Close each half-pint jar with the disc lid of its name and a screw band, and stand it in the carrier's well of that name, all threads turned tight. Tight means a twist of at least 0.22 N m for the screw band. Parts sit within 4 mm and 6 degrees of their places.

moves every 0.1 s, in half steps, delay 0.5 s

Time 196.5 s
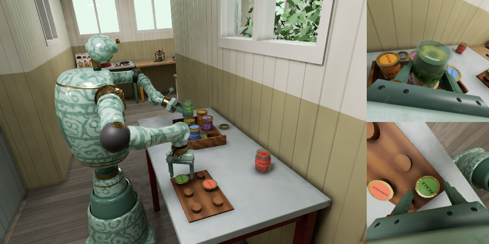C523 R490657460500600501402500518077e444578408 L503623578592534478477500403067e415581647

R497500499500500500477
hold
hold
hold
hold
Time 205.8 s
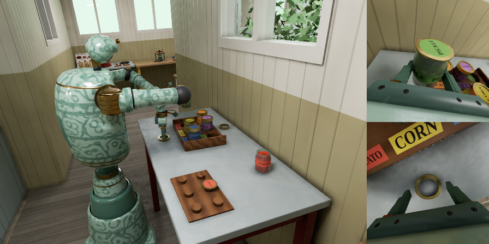C523 R460661571500600500508500400088e494579511 L500624625593534511511500401067e396579659

hold
R499498498
R499498498500500500472
hold
hold
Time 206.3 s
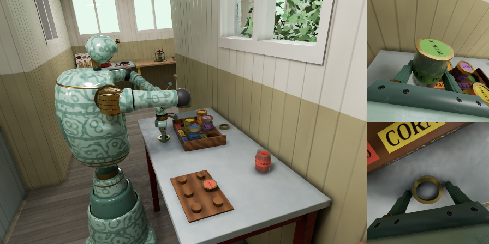C523 R459665571500600500508500400088e493582512 L500623625593534511511500401067e396579659

hold
hold
hold
R497488499
R500472500
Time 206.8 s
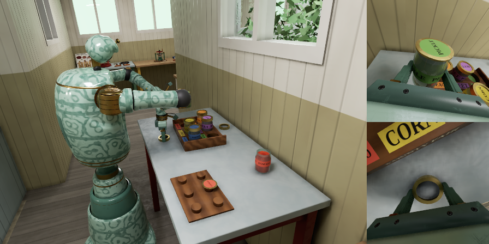C523 R459665571499600500508500400070e493583511 L500624625593534511511500401067e396579659

R512458502502498499500
R523448504502496499500
R537432506504492498500
R548416506503490497500
R555408508503490497500
R558404509504490498500
R556406510504488498500 L499498492500502500500
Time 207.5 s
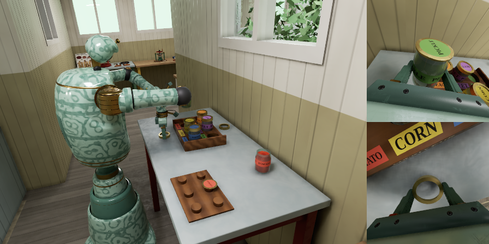C523 R461659571500600501509501400070e494580510 L500623625593534511511500401067e396579659

R558406509504488498500 L500498483500504500500
R556404510506488498500 L502496467500506500500
R556404510506490498500 L502496452499510498500
R555408508506490498500 L504496436499514498500
R557410507504488498500 L504496425500516500500
